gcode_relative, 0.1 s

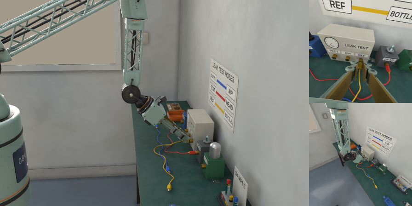R 785 310 68, 74 1 -67, 2 -100 1, 14. Base. Camera 505 -1046 708, 10 94 -32, 100 -10 1

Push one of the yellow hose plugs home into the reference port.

G91 G1 X-8.2 Y-0.2 Z0.1 A0.0 B0.8 C0.0 S0.0
